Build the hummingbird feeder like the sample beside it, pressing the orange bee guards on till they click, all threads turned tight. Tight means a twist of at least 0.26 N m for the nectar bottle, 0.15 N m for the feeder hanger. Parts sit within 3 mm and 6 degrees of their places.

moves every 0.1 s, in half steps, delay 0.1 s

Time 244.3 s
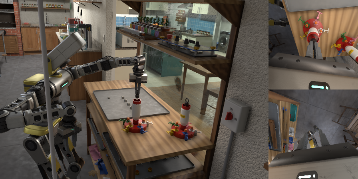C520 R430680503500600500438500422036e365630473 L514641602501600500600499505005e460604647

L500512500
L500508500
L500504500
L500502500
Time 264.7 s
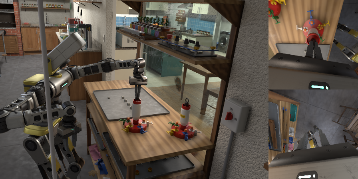C520 R430680503500600500438500422036e365630473 L514644602501600500400501505005e462608648

L501510501500608503500
L501510501500608500500
L501510501500608500500
L501510501501608501500
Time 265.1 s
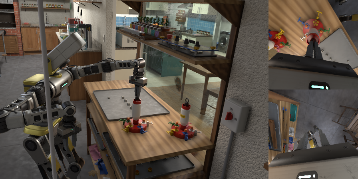C520 R430680503500600500438500422036e365630473 L514645602501600500433501574005e462609648

L501510501501608501500
L501510501501608501500
L501510501501608501500
L501510501500600500500
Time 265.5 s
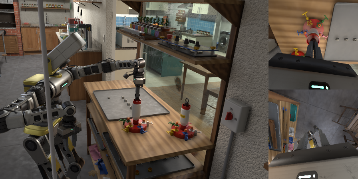C520 R430680503500600500438500422036e365630473 L514645602500600500505500600005e462609648

L500504500500564500500
L501500499501526501540
L501500499501506501540
L500500500500500500537
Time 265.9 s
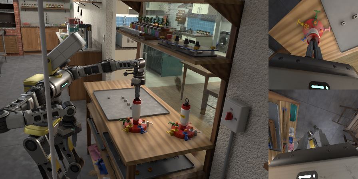C520 R430680503500600500438500422036e365630473 L514645602500600500543500590026e462609647

hold
hold
hold
hold
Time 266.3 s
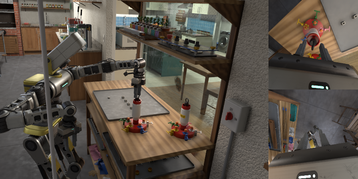C520 R430680503500600500438500422036e365630473 L514645602500600500542500591047e462609648

hold
hold
L500500500500454500500
L500498500500406500500
L500498500500386500500
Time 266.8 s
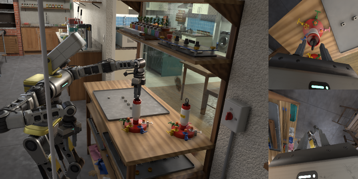C520 R430680503500600500438500422036e365630473 L514645602500600500521500598047e462609648

L500500500500384500500
L500500500500384500500
L500500500500386500500
L500500500500386500500
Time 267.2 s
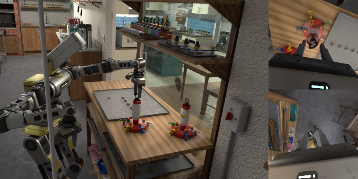C520 R430680503500600500438500422036e365630473 L514644602500600500441500580047e462609648

L500500500500384500500
L500500500500384500500
L500500500500384500500
L500500500501384501500
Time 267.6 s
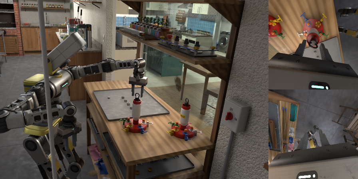C520 R430680503500600500438500422036e365630473 L514644602500600500402500519047e462609648

L500500500501386501500
L500500500500386500500
L500500500501388499500
L501500501500412500500
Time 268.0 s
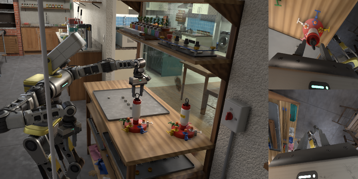C520 R430680503500600500438500422036e365630473 L514644602500600500427500431047e462608648

L500502500500442500460
L500502500500470500460
L500500500500490500473
hold
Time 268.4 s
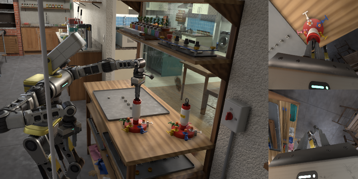C520 R430680503500600500438500422036e365630473 L514645602500600500458500409005e462608648

L500500500500510500500
L500506500500548500500
L500510500500590500500
L500516500500612500500
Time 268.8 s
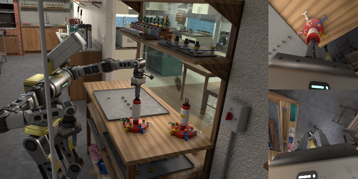C520 R430680503500600500438500422036e365630473 L514645602500600500438500421005e462608648

L500520500500612500500
L500524500500596500500
L500528500499578501500
L500528500500562503500
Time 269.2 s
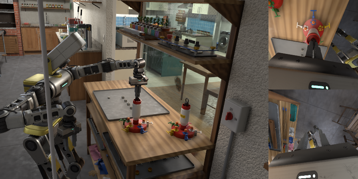C520 R430680503500600500438500422036e365630473 L514645602501600500401501484005e462609648

L500528500500552503500
L500528500500542503500
L500528500500534503500
L501528499500522503500
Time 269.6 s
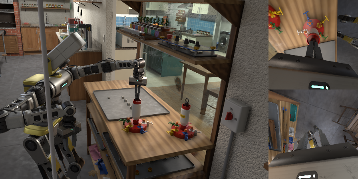C520 R430680503500600500438500422036e365630473 L514645602501600500401501517005e462609648

L501528499
hold
hold
L501514499
L501502499501504501537
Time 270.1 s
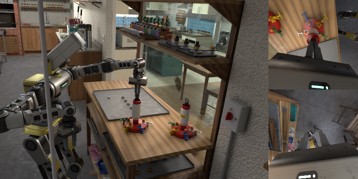C520 R430680503500600500438500422036e365630473 L514645602501600500403501522005e462609648

L501500499
hold
hold
hold
